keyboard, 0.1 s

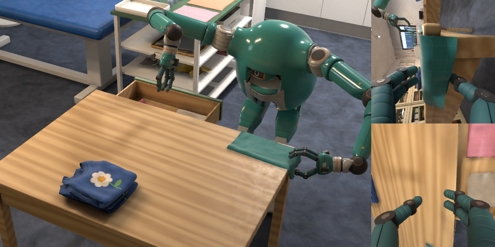R -70 1077 1914, -19 91 -37, 41 41 81, 40, tips 0 -29 146, 12 28 147, -12 27 147. L 444 1213 1589, -95 17 25, 15 98 -8, 56, tips 0 37 145, 12 -36 146, -12 -36 147. Base. Camera 1978, 1 55 84, 100 -2 0

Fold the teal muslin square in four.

L> r3 x8 thumb 0 -4 -1 index 0 3 0 middle 0 3 0
